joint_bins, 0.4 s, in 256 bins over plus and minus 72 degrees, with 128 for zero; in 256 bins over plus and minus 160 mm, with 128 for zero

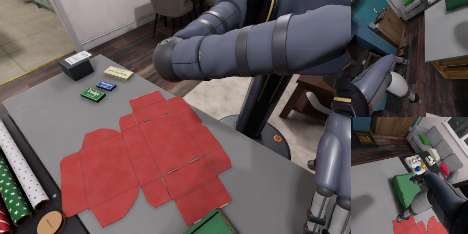R joints 86 29 -63 100 55 -98 59, 605 -96 249, 0 0 -100, 100 0 0, 96, tips 15 -12 123, 21 106 124, 4 106 125, -13 107 122, -28 104 102. L joints 21 45 7 145 52 -116 36, 404 291 170, 0 1 -100, -100 1 0, 96, tips 15 12 123, 21 -106 124, 4 -106 125, -13 -107 122, -28 -104 102. Torso joints 590. Base. Camera 720 -275 526, -63 -19 -75, -23 97 -5

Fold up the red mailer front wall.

128 128 128 128 128 128 128 255 128 128 128 128 128 128 128 128 128 128 128 128 128 128 128 129 128 127 128 128 127 129 255 128 128 128 128 128 128 128 128 128 128 128 128 128 128 128 128 139 126 102
